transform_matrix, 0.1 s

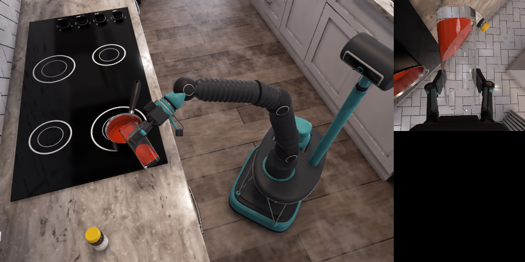R 599 -447 1071, 89 -32 -34, 46 57 68, 61. Camera 952 -14 1821, -51 -29 -81, -49 87 0
matrix: 0.027 0.465 0.885 0.599 0.755 0.570 -0.323 -0.447 -0.655 0.677 -0.335 1.071; gripper: 0.061

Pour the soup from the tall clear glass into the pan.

matrix: 0.056 0.445 0.894 0.581 0.816 0.496 -0.297 -0.458 -0.575 0.746 -0.335 1.068; gripper: 0.051
